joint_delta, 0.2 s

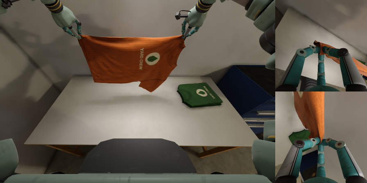R joints 117 28 -102 54 -111 92 -152, 720 -276 1356, 50 0 -87, 75 -50 43, 1, tips 0 -12 145, 3 4 142, -7 3 144. L joints 123 32 -119 50 -94 83 -39, 718 348 1356, 51 0 -86, 75 -49 44, 2, tips 0 10 144, 7 -5 143, -8 -5 143. Torso joints 513. Base. Head 0 48. Camera 107 0 1545, 67 0 -75, 0 -100 0

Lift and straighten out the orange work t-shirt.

R488499511495491463515510t500519489i483488485m521488483 L487498512490497466511508t500482490i479513484m522513483 B500500500 E500500
